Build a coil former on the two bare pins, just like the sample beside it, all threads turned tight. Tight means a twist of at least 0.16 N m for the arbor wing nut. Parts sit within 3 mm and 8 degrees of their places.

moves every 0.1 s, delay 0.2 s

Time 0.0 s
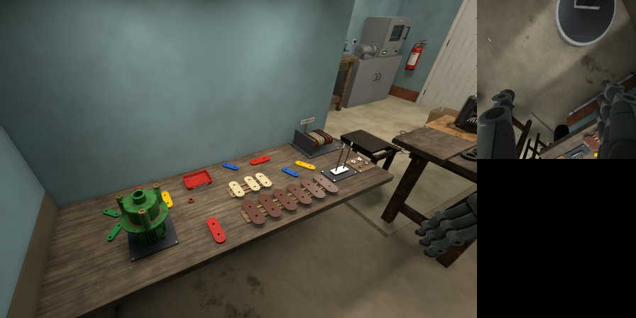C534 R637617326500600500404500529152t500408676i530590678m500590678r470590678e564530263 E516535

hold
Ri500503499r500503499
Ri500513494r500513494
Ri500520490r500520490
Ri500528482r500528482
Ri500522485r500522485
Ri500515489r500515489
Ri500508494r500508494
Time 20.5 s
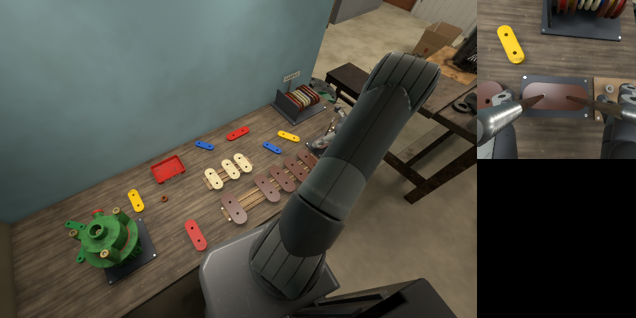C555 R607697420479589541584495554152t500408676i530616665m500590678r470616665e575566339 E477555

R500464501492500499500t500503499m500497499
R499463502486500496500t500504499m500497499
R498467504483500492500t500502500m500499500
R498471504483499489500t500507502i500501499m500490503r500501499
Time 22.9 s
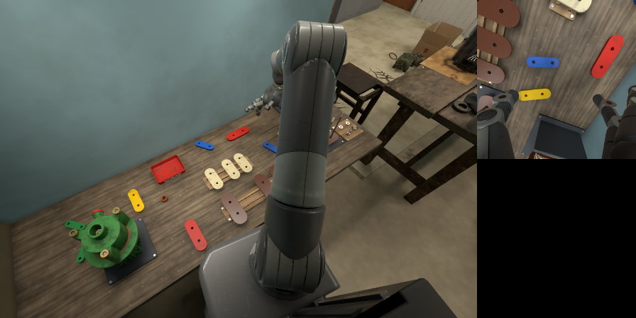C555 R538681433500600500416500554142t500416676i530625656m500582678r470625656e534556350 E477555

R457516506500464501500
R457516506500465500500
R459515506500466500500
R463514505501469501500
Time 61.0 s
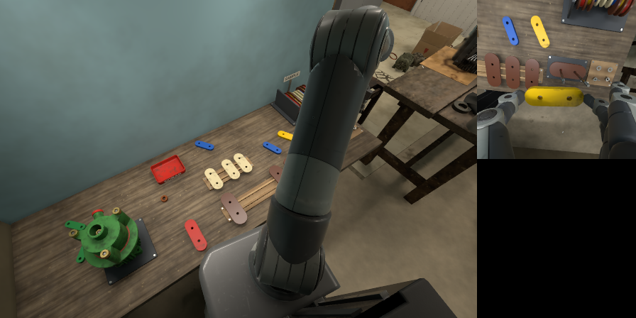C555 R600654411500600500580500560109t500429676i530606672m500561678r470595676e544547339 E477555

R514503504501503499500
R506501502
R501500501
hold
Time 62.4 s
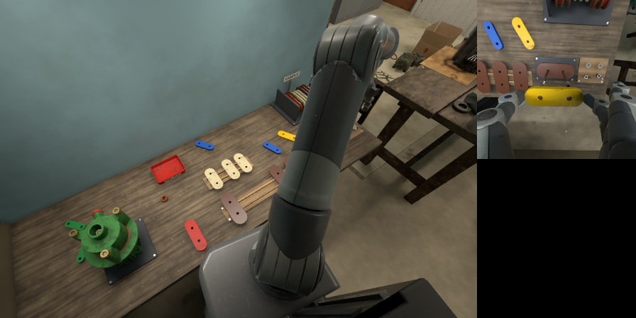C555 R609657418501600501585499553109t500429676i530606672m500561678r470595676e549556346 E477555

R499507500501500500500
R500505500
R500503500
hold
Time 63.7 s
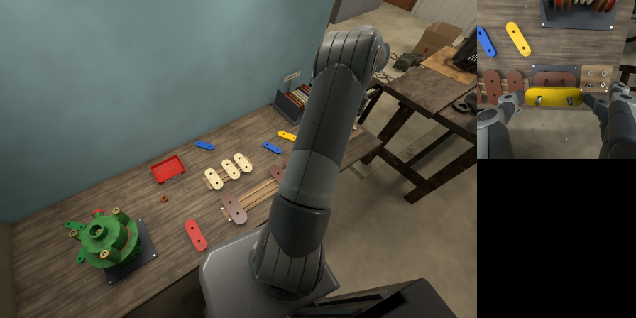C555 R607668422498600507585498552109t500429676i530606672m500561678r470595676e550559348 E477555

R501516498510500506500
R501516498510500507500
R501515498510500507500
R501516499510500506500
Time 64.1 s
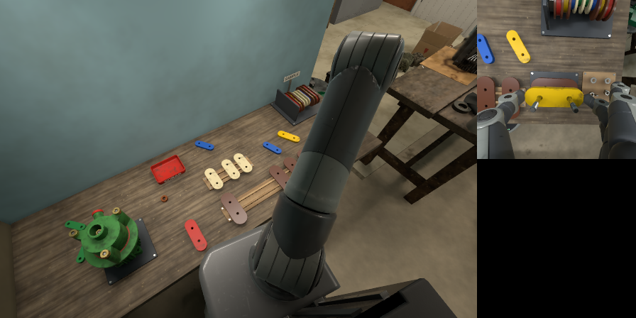C555 R607676421489597521585498552109t500429676i530606672m500561678r470595676e558558344 E477555

R500517499510500506500
R500519498510500506500
R501524498507500504500
R501527500503500502500
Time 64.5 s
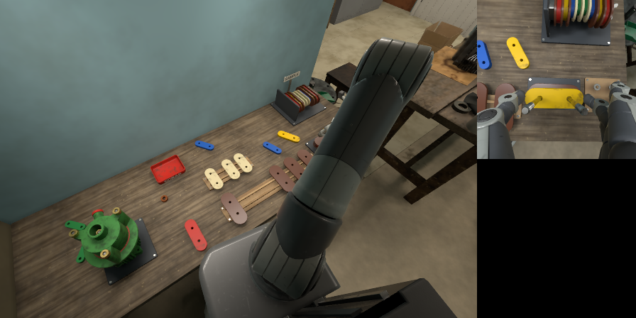C555 R607683421480591535585498552109t500429676i530606672m500561678r470595676e568559339 E477555

R500524500
R500516499
hold
R500501500
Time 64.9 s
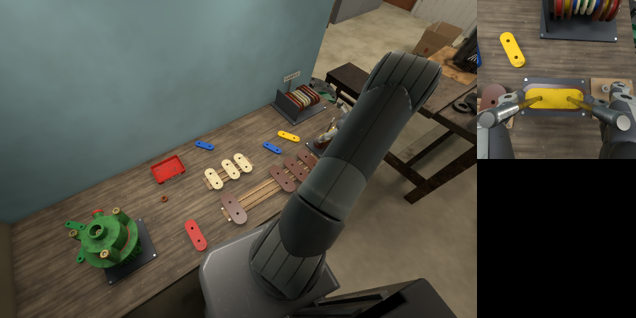C555 R607694421478589539585498552109t500429676i530606672m500561678r470595676e575565338 E477555

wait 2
R500500500t500509501m500489500
R500499500t500503500i500501500m500496500
R500491500t500499500m500501500
R500481500499500500500t500498500m500502500
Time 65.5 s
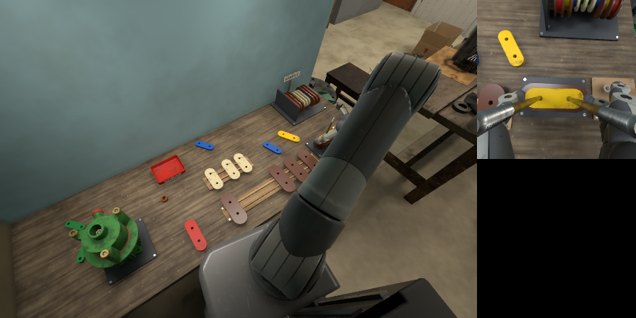C555 R607694421478589539585498552109t500429676i530606672m500562678r470595676e575566339 E477555

R499470500495500498500t500496500m500503500
R499466501491500496500t500496501i500498501m500504500
R498469503487499493500t500485501i500509494m500519500r500514493
R498474503484499491500t500486501i500514490m500520501r500517491
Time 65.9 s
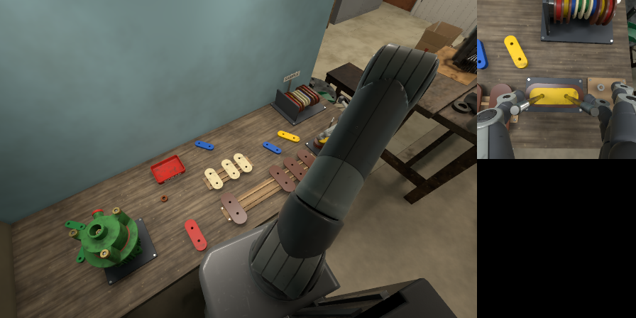C555 R607685421480591535585499552114t500426676i530606671m500564678r470595676e571562339 E477555

R498475503483500490500t500489501m500520500r500521488
R498473503483500489500t500492499i500511491m500511499r500517488
R498464502486500491500i500505495r500513490
R496456499489498493500i500505495
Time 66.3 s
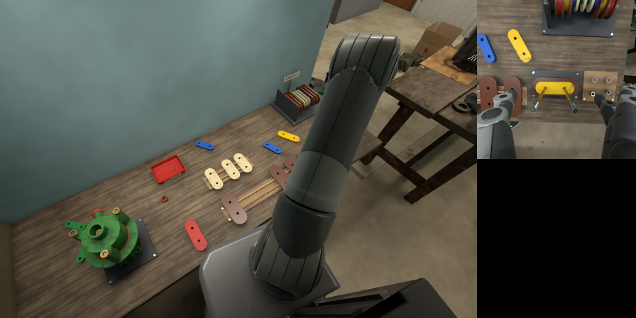C555 R607674422490598516585500552148t500413677i530617664m500584679r470611668e557559345 E477555

R484460486494487496500m500501500
R469470474498476498500r500505496
R459480465499470499500r500505496
R455487461499466500500i500505496r500503497
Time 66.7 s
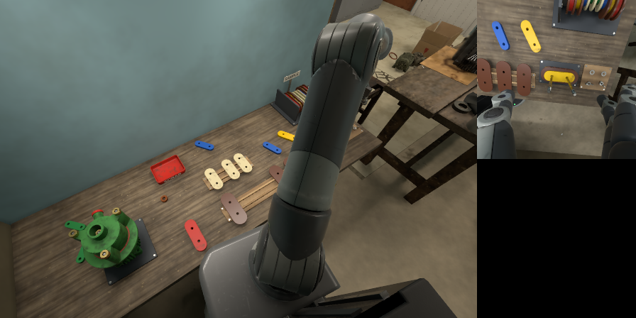C555 R604658419500600501580500559152t500408676i530619662m500589678r470621660e547554345 E477555

R454492460499465500500
R454496461499465500500r500501499
R456508462499466500500i500504496r500503497
R459521464499469501500
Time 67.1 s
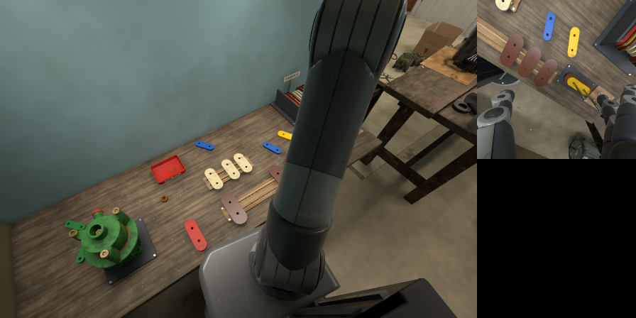C555 R582651401501600502536498593152t500408676i530622660m500590678r470622659e538537327 E477555

R464534468499473501500
R468542472499476500500i500504496
R470546475499478500500i500503497
R473547477499479501500
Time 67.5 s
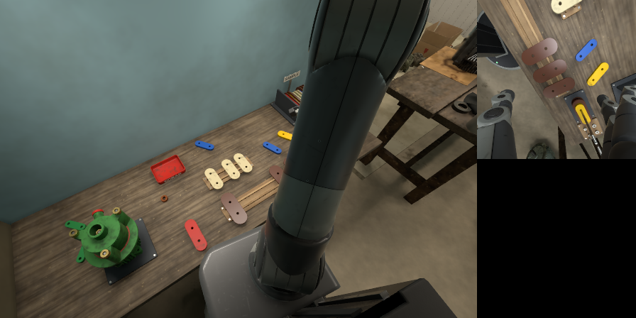C555 R565662387500600502491498600152t500408676i530621660m500590678r470622659e534529316 E477555

R476544478500482501500
R479539480500484500500
R482532484500486500500i500503497
R485525488500489500500
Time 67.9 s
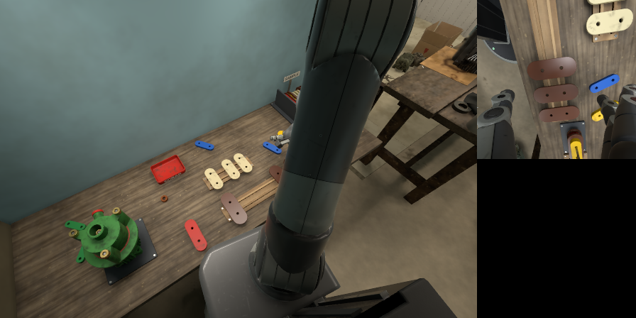C555 R553682376500600501461499592152t500408676i530620661m500590678r470622659e534532321 E477555

R490518491500493501500
R494511493501495501500i500503497
R497505496
Ri500503497
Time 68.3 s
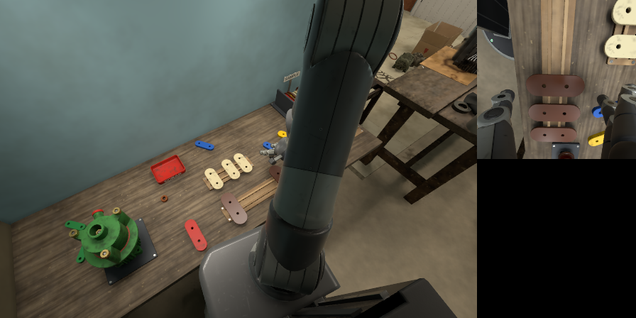C555 R547692371499600501447499585152t500408676i530619662m500590678r470622659e535535326 E477555

Ri500507494
Ri500507494
hold
hold
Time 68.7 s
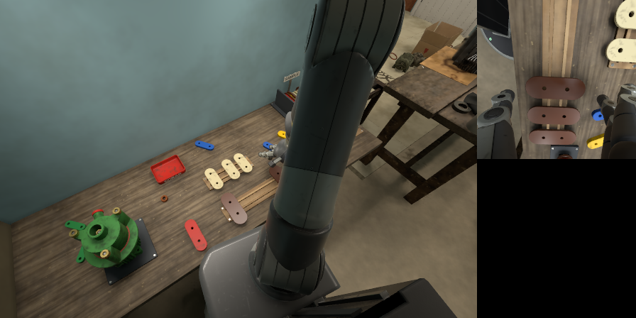C555 R547693371499600501446498584152t500408676i530620662m500590678r470622659e536536327 E477555

R500509501
R501518501
R501521501
R500519501500501500500
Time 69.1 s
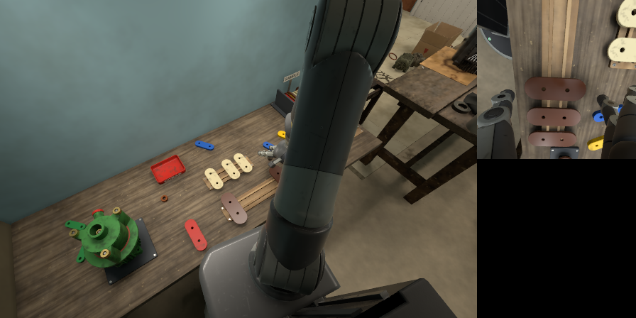C555 R547696371499600501446498584152t500408676i530625657m500590678r470622659e536537328 E477555

R500515500
R500512500
hold
hold
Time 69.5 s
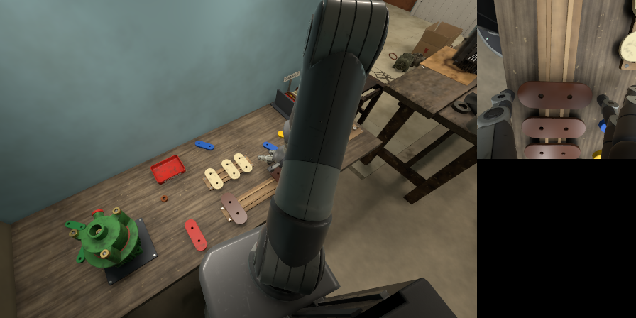C555 R547703371499600501447499585152t500408676i530625657m500590678r470622659e538542335 E477555

R500500499
hold
Rt500504500m500495500r500502498
Rt500505500
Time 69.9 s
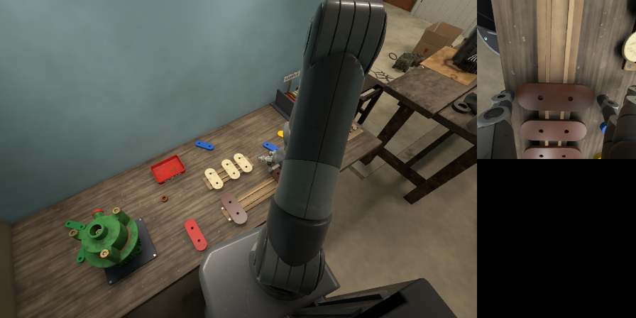C555 R547705371499600501447498585152t500408676i530625657m500590678r470622659e539543336 E477555

Rt500505500m500495500
Rt500504500m500495500r500503497
Rt500504500m500495500
Rm500495500
Rt500499500m500498500
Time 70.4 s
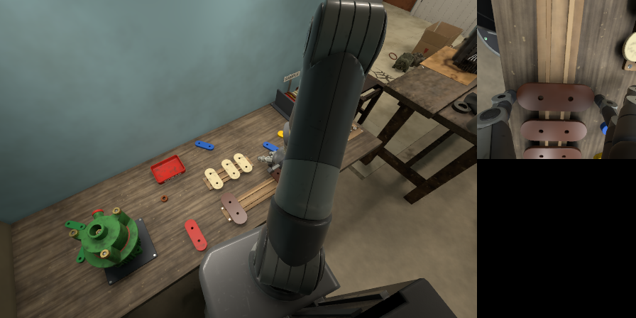C555 R547705371499600501447498585146t500413676i530625657m500583678r470621660e539543336 E477555

Rt500503501i500498501m500493502r500502498
Rt500507503i500494505m500487504r500498501
Rt500510503i500492507m500486503r500494505
R500498500t500511503i500492506m500486503r500493505
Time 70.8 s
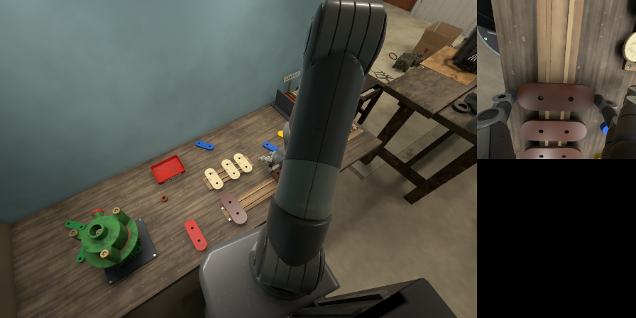C555 R547705371499600501447498585144t500414676i530625657m500581678r470621661e539543336 E477555

R500490500i500492506r500495504
R501479501500501500500i500492506r500495503
R508466505500506500500i500492505m500486502r500494504
R516456510500511500500i500492505
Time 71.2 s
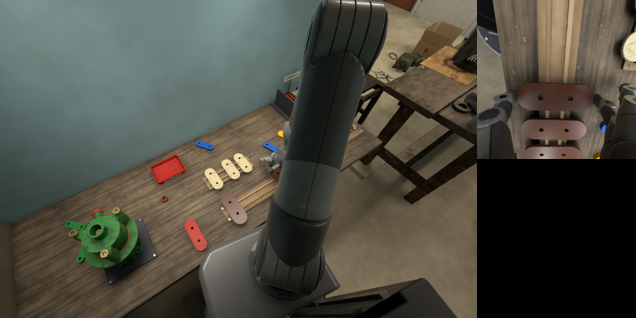C555 R547703371499600501447498584140t500415677i530614665m500579679r470612667e538542335 E477555

R523451516500515500500i500493504r500495503
R527450519499519500500i500492504m500485503
R530449520499521500500
R531450520499521500500t500509502i500493503r500497502
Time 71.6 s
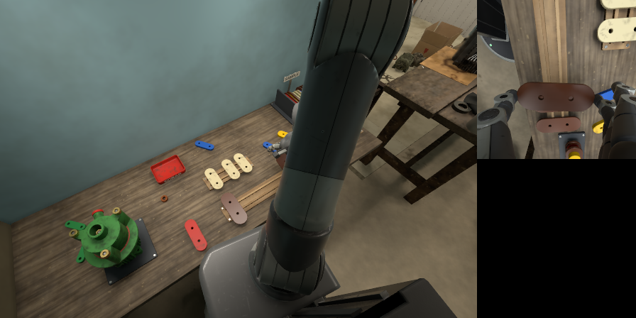C555 R552688374499600502457498590141t500416677i530606671m500580678r470607671e536533323 E477555

R532451521500522500500i500494503
R535455523500524500500
R540466527500528500500r500500499
R546480530499532499500
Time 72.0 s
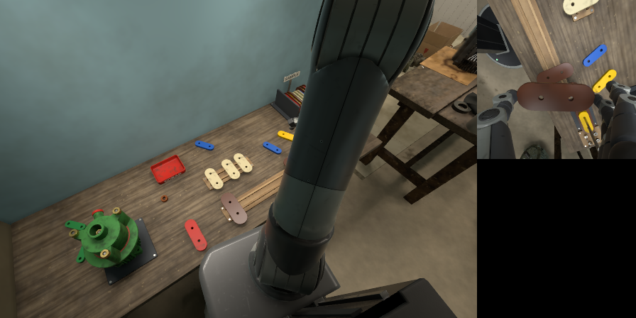C555 R567662384500600502492498600140t500416676i530598675m500580678r470603673e535529315 E477555

R550494532499534500500i500499500r500500499
R550504533500534500500r500496502
R547508530501532499500r500493503
R542508527501529499500
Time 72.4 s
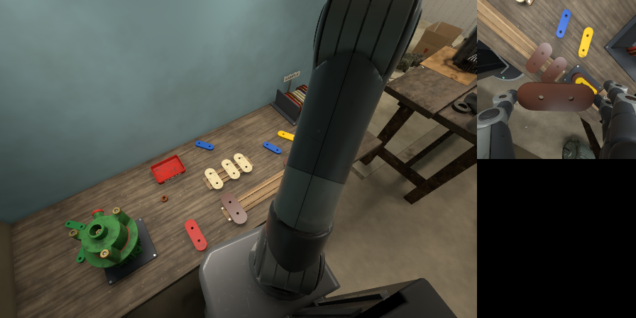C555 R587652397500600500539500592140t500416676i530595676m500580678r470602673e539535324 E477555

R535507523501524499500
R528507518501519499500
R520505512501513499500
R512502508501508499500
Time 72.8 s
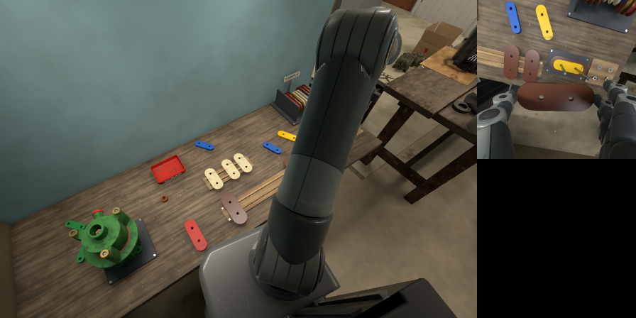C555 R604655407500600500573500568140t500416676i530594676m500580678r470596676e547548339 E477555

R506501504501504499500
hold
hold
hold
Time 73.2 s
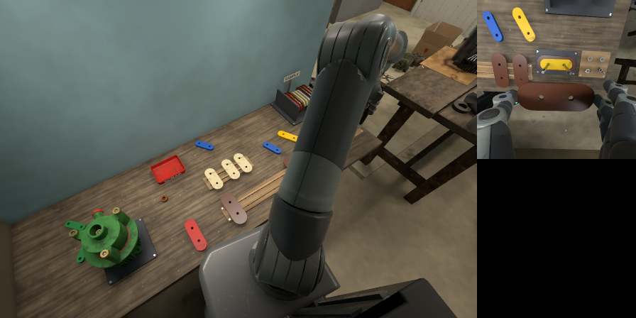C555 R612656413501600500585499553140t500416676i530594676m500580678r470595676e550553343 E477555

hold
hold
hold
R495501507500501500500
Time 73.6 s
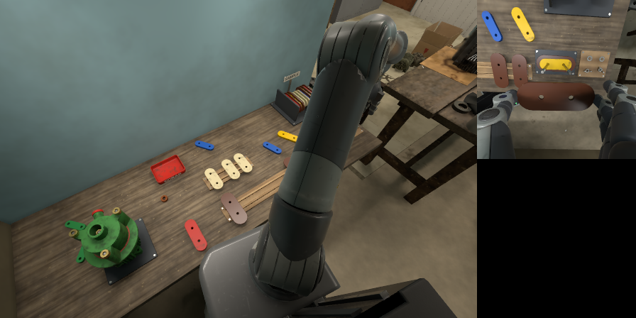C555 R612657412502600501584498554140t500416676i530594676m500580678r470595676e549553343 E477555

R490504514
R487506518500501500500
R488506517
R492507511
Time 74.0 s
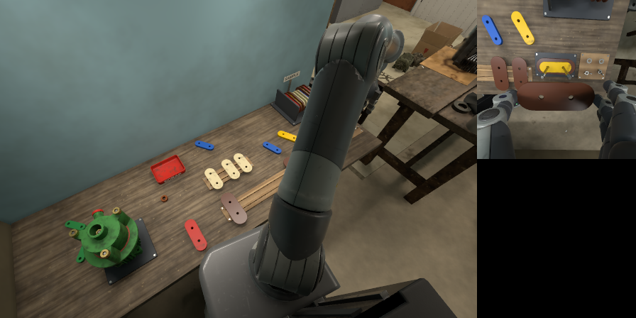C555 R611657415501600501585498553140t500416676i530594676m500580678r470595676e549554345 E477555

R496509505
R498508502
R499506500
R500504500
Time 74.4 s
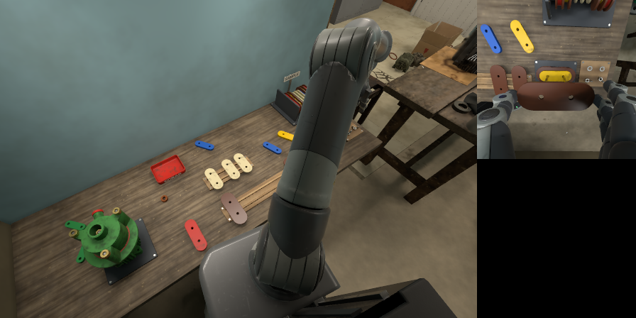C555 R607660421502600501585498552140t500416676i530594676m500580678r470595676e548558348 E477555

hold
hold
hold
hold
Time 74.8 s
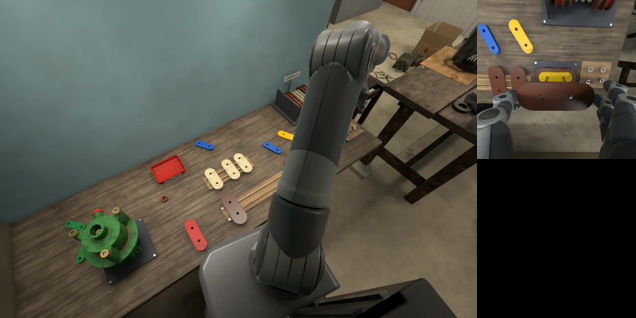C555 R607663421502600501585498552140t500416676i530594676m500580678r470595676e548558348 E477555

R500509499501501500500
R500519499503501501500
R500521499506500503500
R501517499508499505500
R502513498509500506500
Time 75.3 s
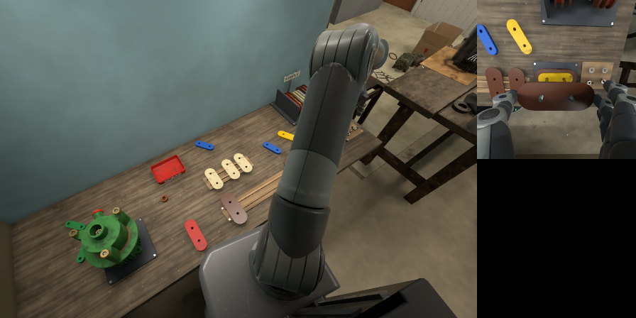C555 R607667421501600503586498551140t500416676i530594676m500580678r470595676e549559349 E477555

R502513498510500506500
R501513498510500506500
R501513498510500506500
R501513498510500506500
